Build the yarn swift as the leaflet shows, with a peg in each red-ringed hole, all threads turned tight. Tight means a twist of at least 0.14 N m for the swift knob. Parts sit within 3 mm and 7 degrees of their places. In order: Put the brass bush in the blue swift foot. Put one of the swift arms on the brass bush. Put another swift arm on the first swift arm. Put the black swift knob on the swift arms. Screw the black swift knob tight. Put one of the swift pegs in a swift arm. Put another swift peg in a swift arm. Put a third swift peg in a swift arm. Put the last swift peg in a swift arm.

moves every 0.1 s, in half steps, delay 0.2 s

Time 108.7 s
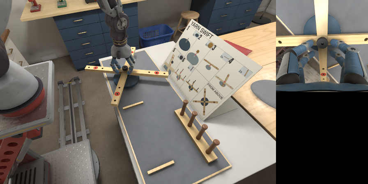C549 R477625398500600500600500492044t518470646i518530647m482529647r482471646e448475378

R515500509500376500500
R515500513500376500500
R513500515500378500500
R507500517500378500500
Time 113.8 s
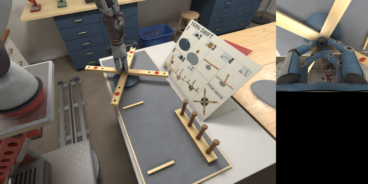C549 R473626401500600500526500404024t518480646i518520646m482504641r482494641e446475380

hold
R500498502502500500500
hold
hold
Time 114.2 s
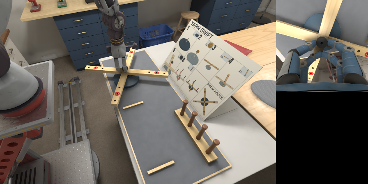C549 R473626402500600499515499401024t518480646i518520646m482504641r482494641e446475381

hold
R500500506500520500500
R499500508500540500500t501525489i499461479m500479487r500522487
R499498510500552500500i499461479
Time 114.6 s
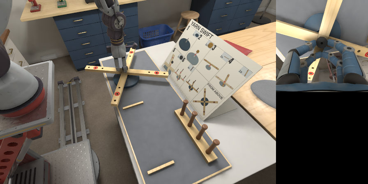C549 R473626402500600500514500401024t518480646i518520646m482504641r482494641e446475380

R499498510500552500500i499461479
R501500508500534500500i499461479
Ri499461479r500521487
R504500502502504498500t501524489i498462478
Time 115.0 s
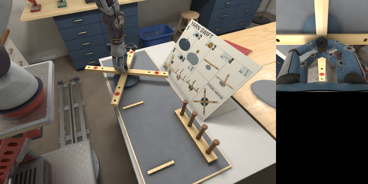C549 R473626403499600500481499402024t517480646i518520646m482504641r482494641e446475381

Ri498462479m500480488r500521488
Ri498462479r500520488
Ri498463479
Rt501523490i498463480
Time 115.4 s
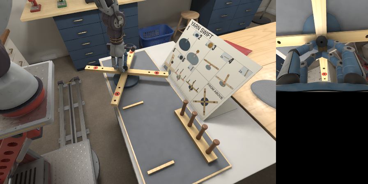C549 R473626404500600500478500402024t517480646i518520646m482504641r482494641e445475381

Ri498463480
Ri498463480
Ri498463480r500520489
Ri498463480
R504498500500498500500t501512496i499480492m500490495r500510495
R504498500500496500500t500500499i500499500m500499500r500501500
R504500500500496500500t500499500i500501500m500501500r500499500
R504500500
Rt500499500m500500499r500500499
Ri500499500m500501500r500500499
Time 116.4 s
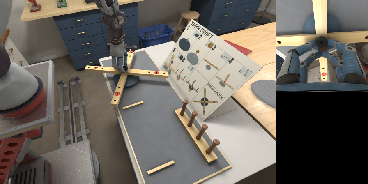C549 R473625404500600500480500402028t517478646i518522647m482506642r482492642e445475381

R502500498500486500500t500496500i500503500m500505501r500495501
R500500494500464500500t501491500i500508499m500516503r500484503
R500500494500458500500i500509499m500519504r500482504
R498500496500474500500t501496500i500505499m500516503r500485503
Ri500501500m500510502r500491502
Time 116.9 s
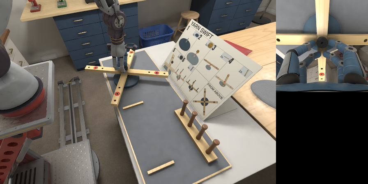C549 R473625403500600500490500400036t518474646i518526647m482512643r482487643e446475381

Rt500502501
hold
Rt500501500m500499500r500501500
R500500500500502500500t500503499i500496500m500495500r500505500
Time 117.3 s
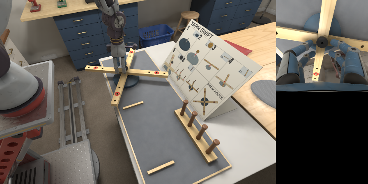C549 R473625403500600500502500400044t518470647i518530646m482528646r482472646e446475381

R500500500500504500500t500506499i500493500m500491500r500509500
R500500500500504500500t500509500i500490500m500489500r500511500
Rt500511500i500489500m500496500r500504500
Rt500504500i500496500m500495500r500505500
Rt500505498i500491497m500491497r500509497
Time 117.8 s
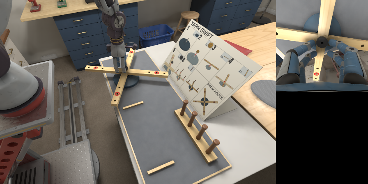C549 R473625403500600500500500400032t518476646i518524646m482521646r482479646e446475381

Rt500518492i500472487m500473487r500527487
R500502500500502500500t500530484i500457475m500461475r500539475
R500500502500514500500t500531483i500456473m500468478r500532478
R500500504500526500500t500531484i500457475m500471482r500529482
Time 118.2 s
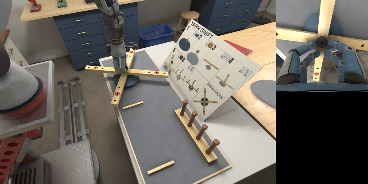C549 R473625403500600500499500400026t518480646i518521646m482508643r482492643e446475381

R500500504500522500500t500530485m500473483r500527483
Ri500458476
Rt501528486i500459477m500474483r500526483
Rt502527487i500460479m500475485r500525485
